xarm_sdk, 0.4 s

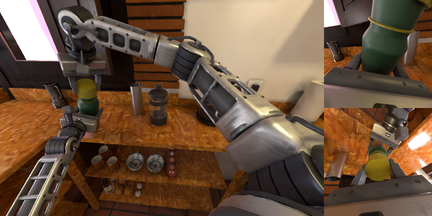R 593 -104 264, 43 9 -90, -3 100 9, 61. L 663 -101 148, 82 -57 6, -52 -79 -33, 73. Camera 110 -58 415, 66 -55 -50, -64 -77 0
right.set_servo_cartesian([592.8, -104.0, 264.0, 174.4, 25.2, 179.5])
right.set_gripper_position(472)
left.set_servo_cartesian([663.0, -100.7, 148.2, -79.7, -70.4, -134.2])
left.set_gripper_position(566)

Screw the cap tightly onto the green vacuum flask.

right.set_servo_cartesian([600.0, -102.4, 247.9, 169.1, 23.6, 167.4])
right.set_gripper_position(395)
left.set_servo_cartesian([662.7, -100.6, 149.5, -79.5, -70.4, -134.5])
left.set_gripper_position(486)
